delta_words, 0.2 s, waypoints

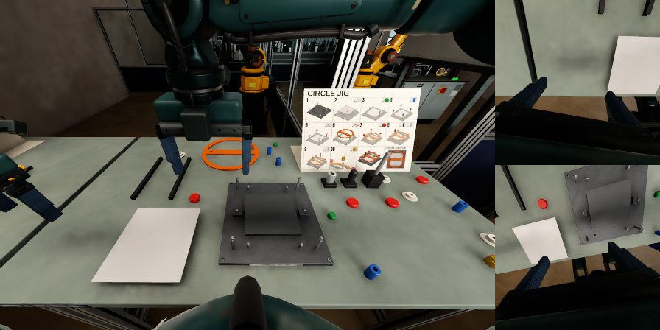R -64 183 230, 0 100 0, 100 0 0, 110. L -426 264 200, 3 100 0, 98 -3 -21, 110. Base. Head 0 38. Camera 1263, 0 61 79, 100 0 0

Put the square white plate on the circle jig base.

R right 0 L right 6 down 18 near 4 cw 9 tipright 2 B500500500
